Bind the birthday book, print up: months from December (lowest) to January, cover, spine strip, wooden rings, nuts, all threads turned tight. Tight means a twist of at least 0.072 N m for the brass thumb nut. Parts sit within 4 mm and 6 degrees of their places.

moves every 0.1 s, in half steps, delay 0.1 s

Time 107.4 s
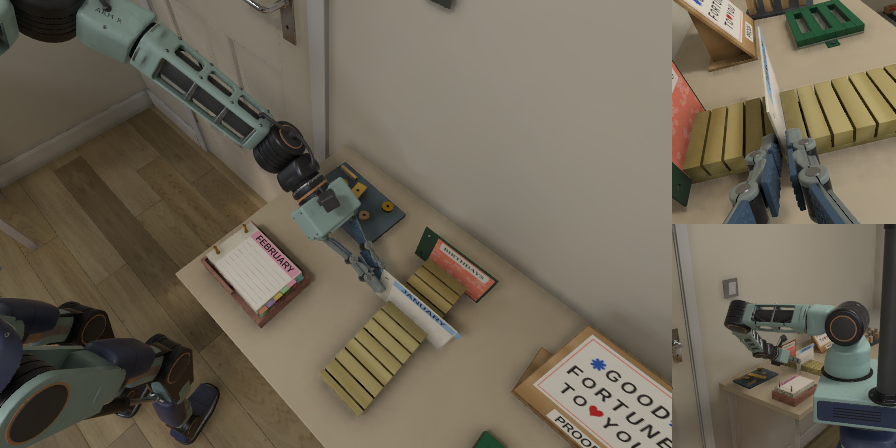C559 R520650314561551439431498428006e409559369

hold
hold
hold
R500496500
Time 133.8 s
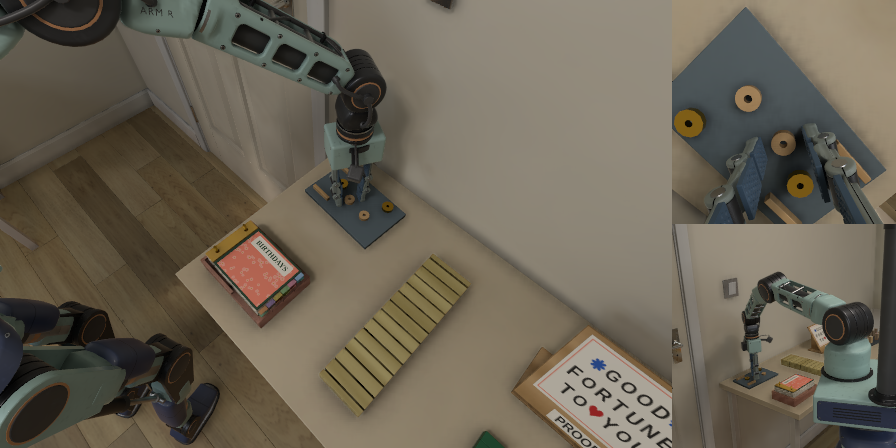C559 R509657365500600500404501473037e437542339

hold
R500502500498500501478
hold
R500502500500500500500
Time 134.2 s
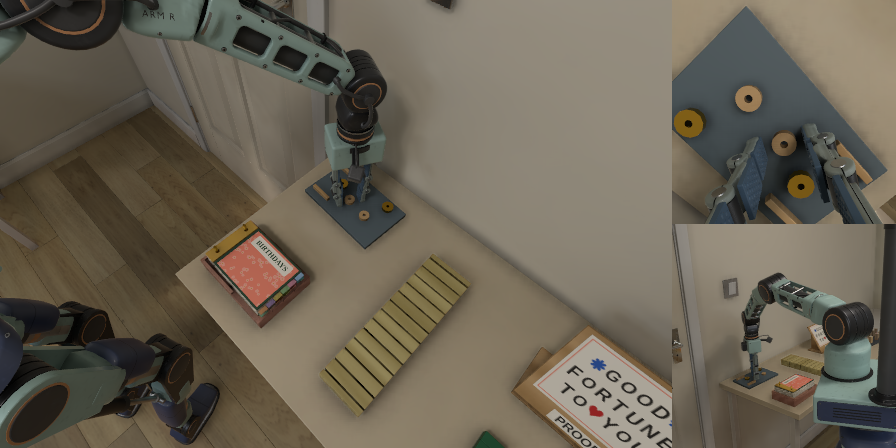C559 R509657365500600500404500473032e437543339

hold
hold
hold
R500488500500496500492
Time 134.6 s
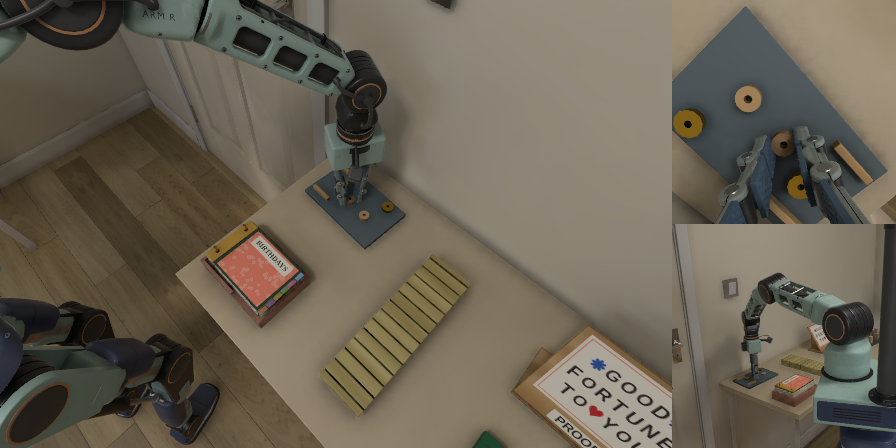C559 R509658365500600500404500473021e437543339

R500464500500490500500
R493436497500480500500
R481418488501472502500e478422499
R463422478501464502500e471406492
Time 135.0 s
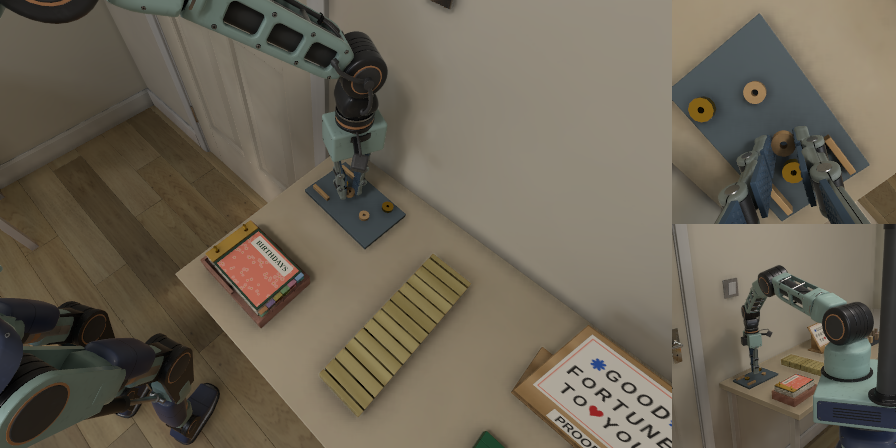C559 R508648365501600500407501463020e436536338

R443444467499462503500
R429464456499462503500
R421478450499462503500
R417484447499462503500
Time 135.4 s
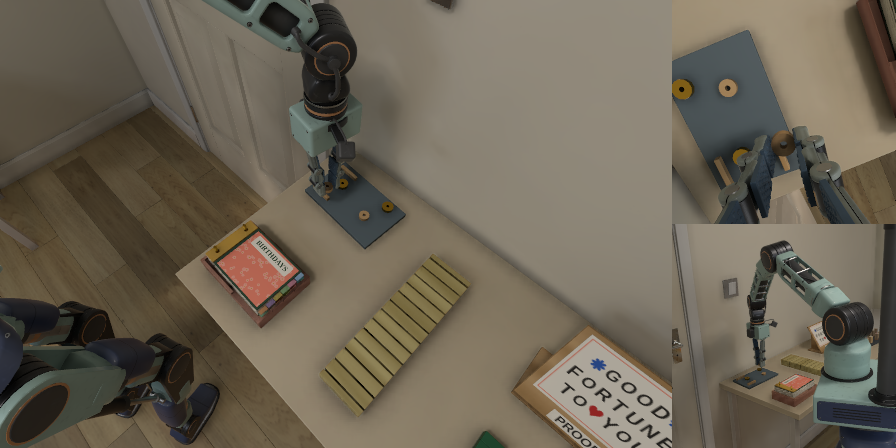C559 R495636357500600501422501438020e429515335

R415486449501462502500
R414486447501462502500
R414486447499462503500
R415486449499462503500
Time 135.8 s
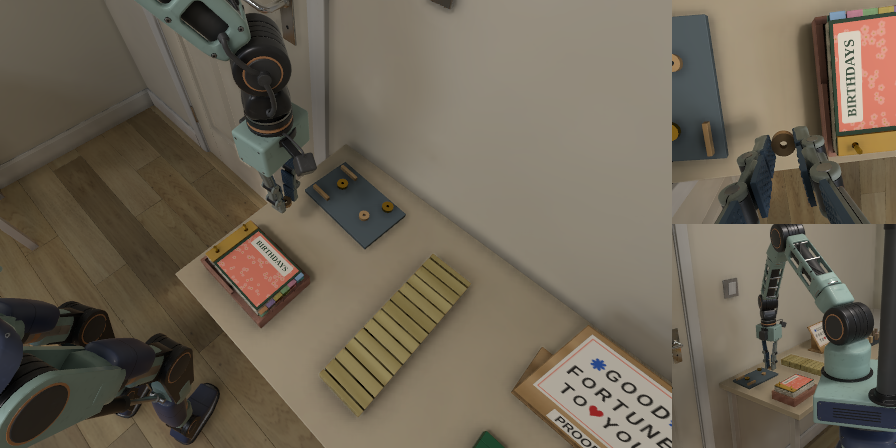C559 R476633345500600502443502418020e422498327

R415488449499462503500
R417492447499462503500
R418496449501462502500
R426502456501466502500
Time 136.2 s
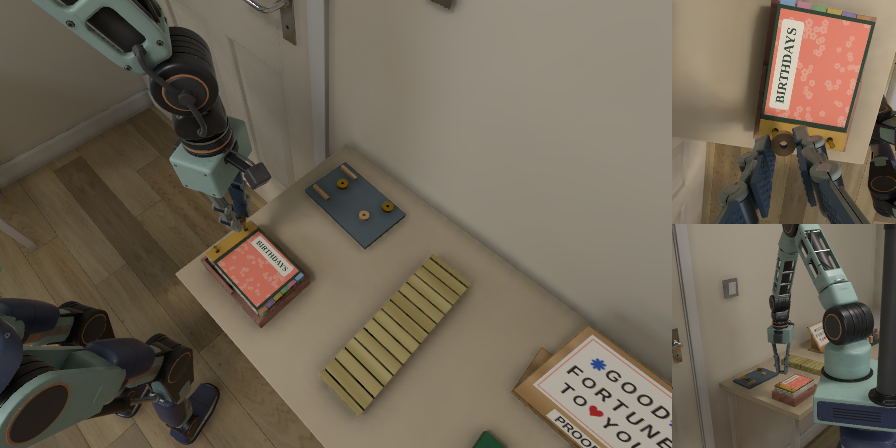C559 R458631334500600502470501405020e414487317

R443506464500474500500
R467506480498484501500
R486504492
hold
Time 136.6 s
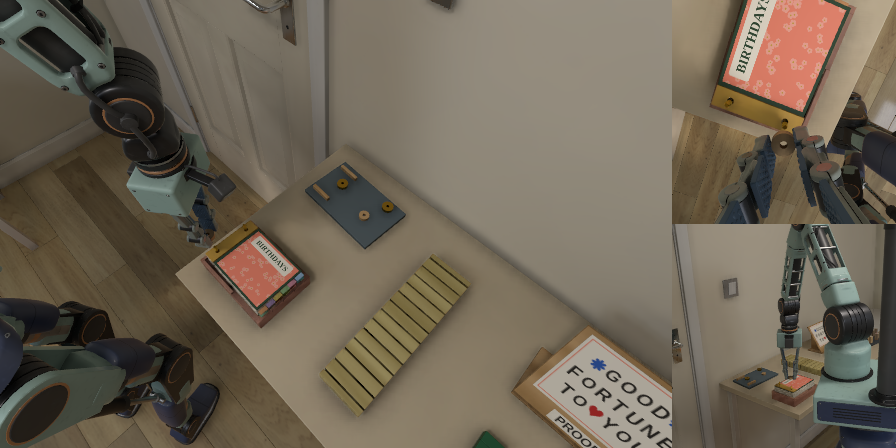C559 R447632327500600501486501401020e411483311

hold
hold
R502516499
R503530498
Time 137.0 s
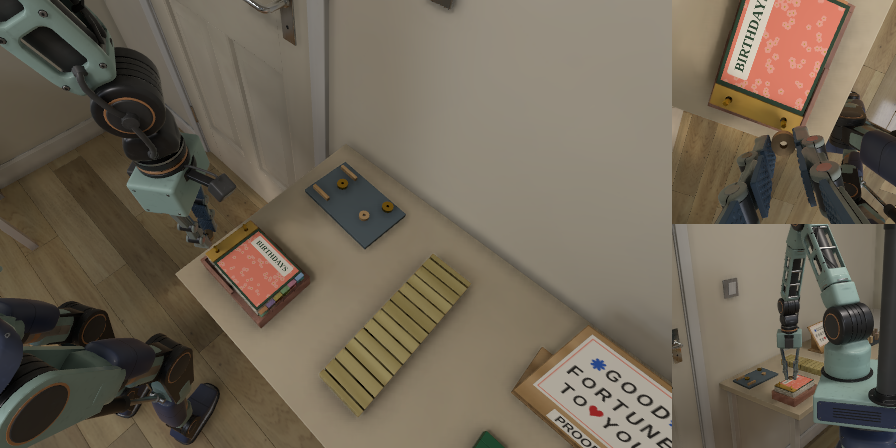C559 R447632327499600501486501401020e411483312

R505536497
R503532498
R502520499
hold
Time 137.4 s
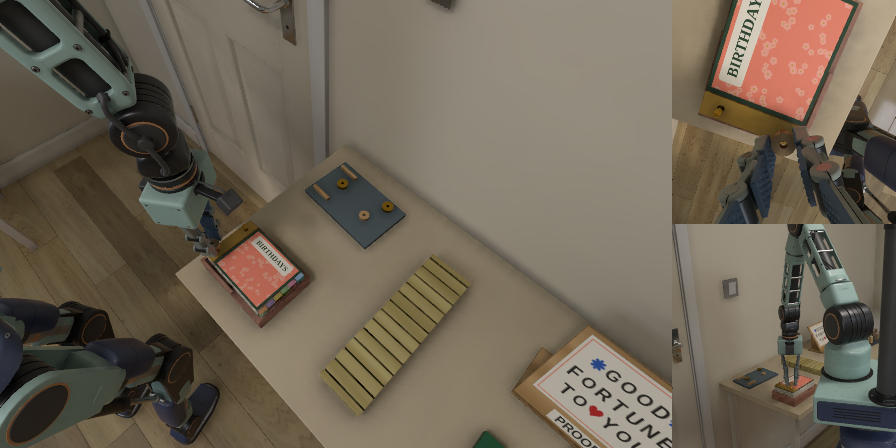C559 R448639327499600501486501401020e416488313

hold
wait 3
R499502503
R499506503
R500510500
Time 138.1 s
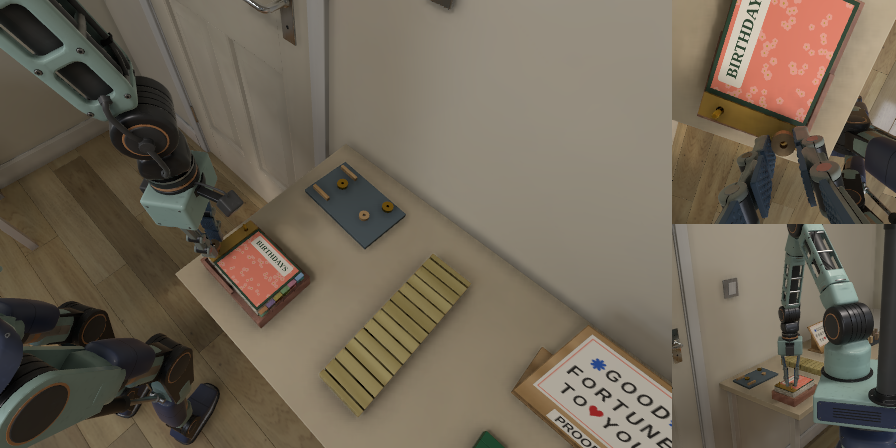C559 R448640327499600501486501401020e417488313

R500508500
hold
hold
hold
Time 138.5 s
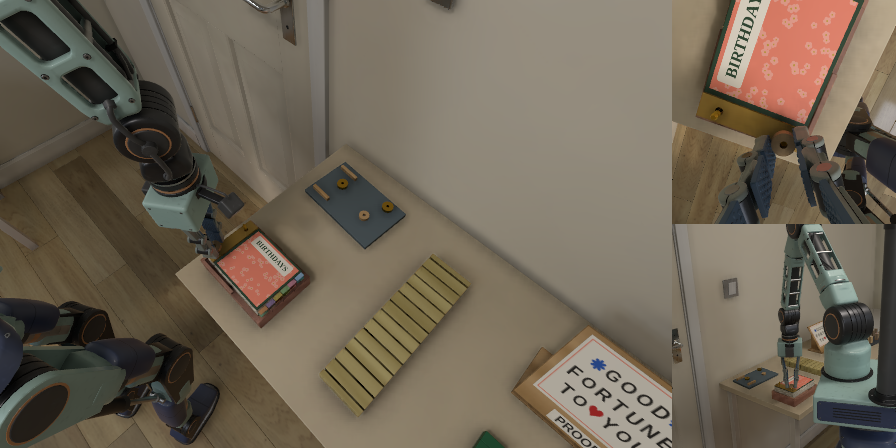C559 R448641327499600501486501401020e418489314

R499510498
R500518500
R500516500
R500508500500500500516
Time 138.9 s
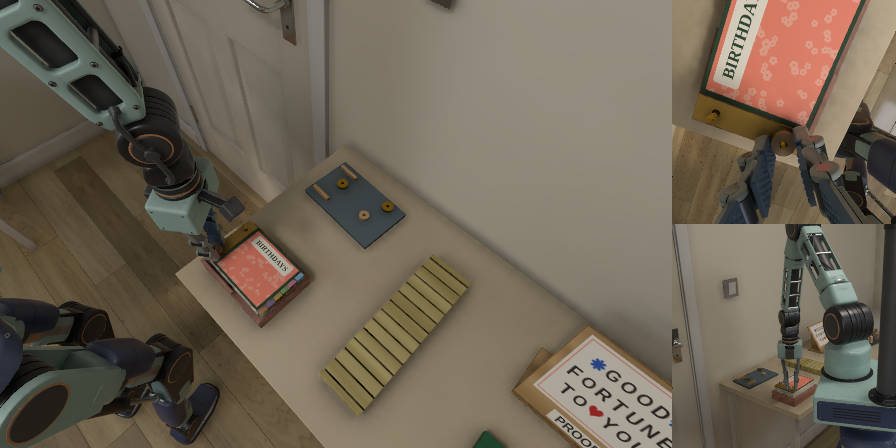C559 R448644327499600501486501401020e420491314

hold
hold
hold
R500496500
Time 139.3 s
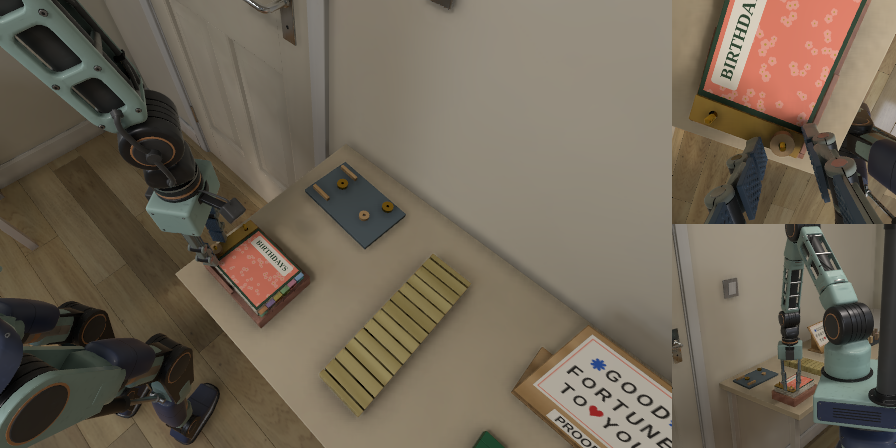C559 R447644327499600501486501401037e420491314

R500476500
R507456503
R538454517500496500500
R574468530500490500500
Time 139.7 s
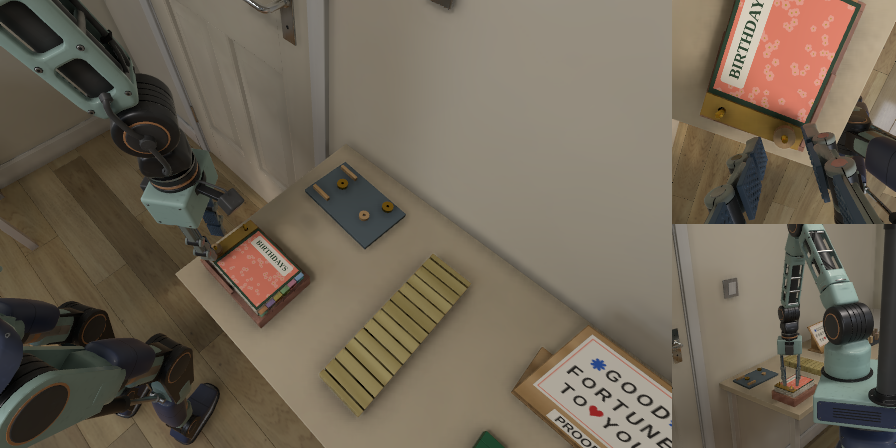C559 R449638327499600501486501401037e417488313

R596490538500486500500
R602504541500486500500
R600510542500486500500
R603512543499486498500
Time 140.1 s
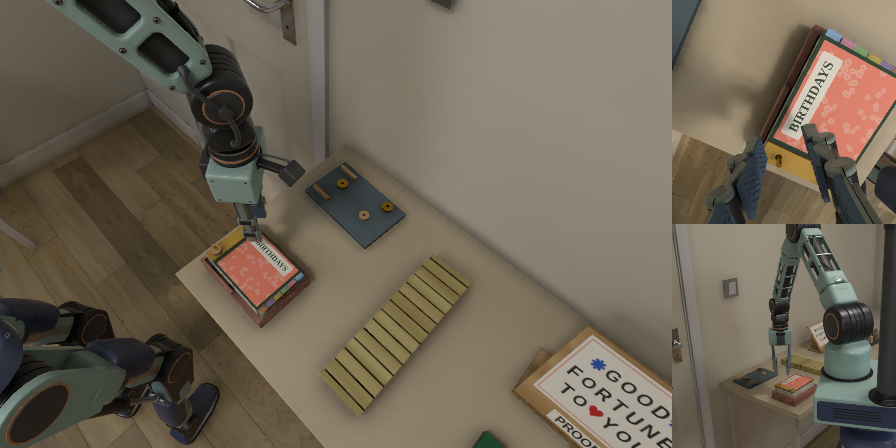C559 R470636336499600501496501400037e422493314

R603512543499486498500
R603512543501486497500
R602518541501488497500
R602524541501488497500
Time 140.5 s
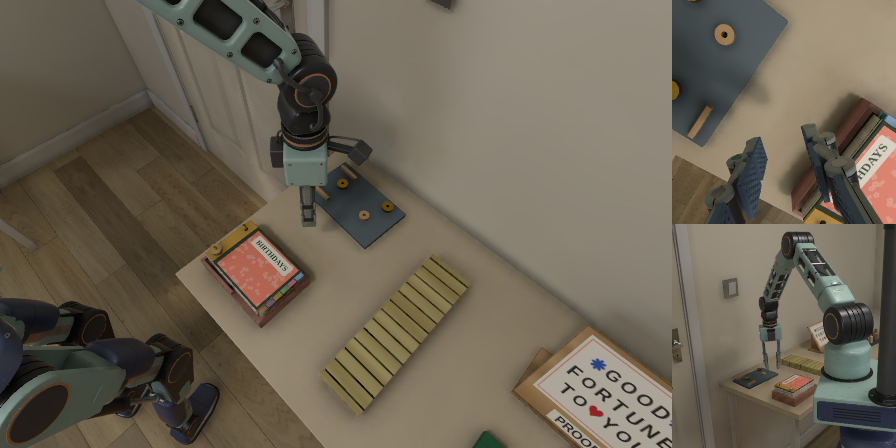C559 R492638345499600500507500400037e433507317

R596536543501488497500
R588546538501488497500
R570544530500490496500
R547534520500494496500
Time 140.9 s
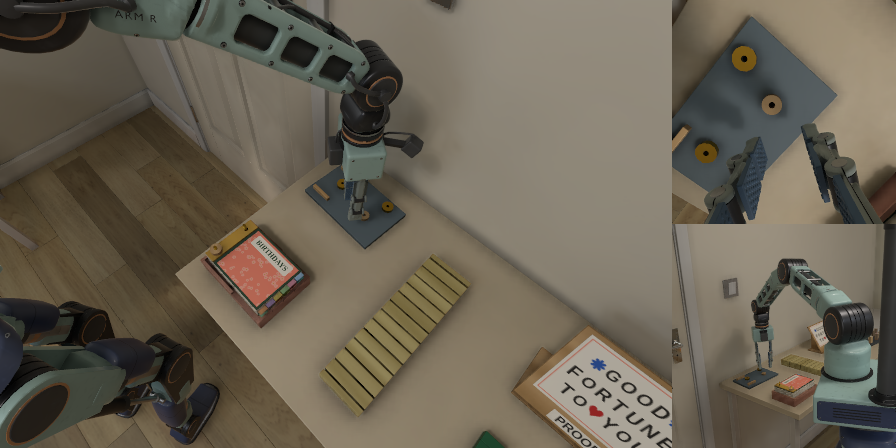C559 R511647353498600499515500401037e443529321

R526518512502496496500
hold
R503500501
hold
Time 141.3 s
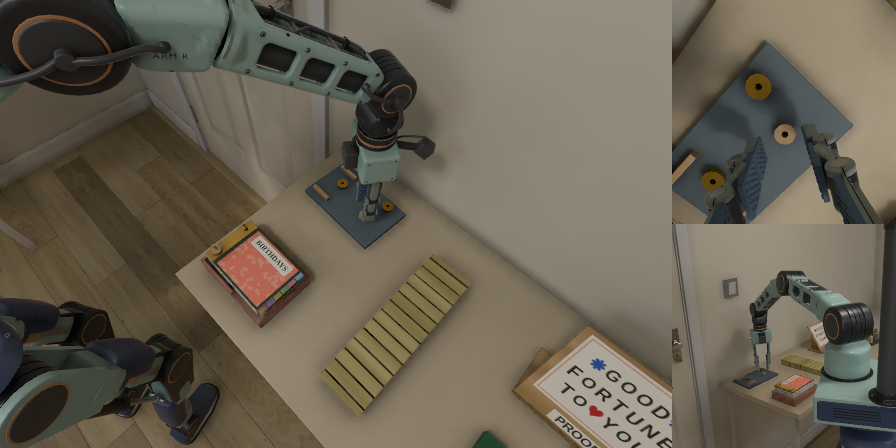C559 R516650355500600500518500402037e445540323

R498504501
R497514499
R498526497500502500500
R498532497
